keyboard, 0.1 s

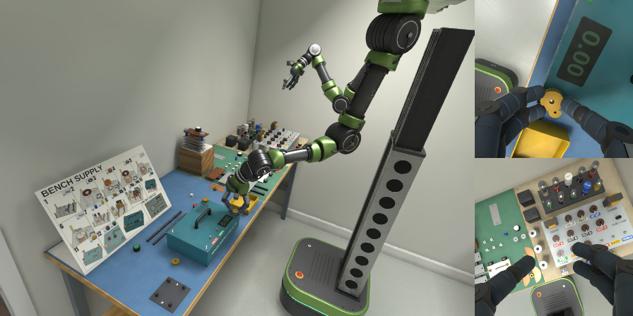R 327 313 1588, -31 93 20, 66 6 75, 42, tips 0 -30 145, 12 29 147, -12 29 146. L 50 657 828, 0 100 0, -99 0 16, 16, tips 0 16 145, 12 -19 146, -12 -16 146. Base. Camera 1556, 4 46 89, 100 -9 0

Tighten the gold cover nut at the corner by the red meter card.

R> x1 L> w1 e11 x15 thumb 0 -2 -1 index 0 1 -1 middle 0 1 -1
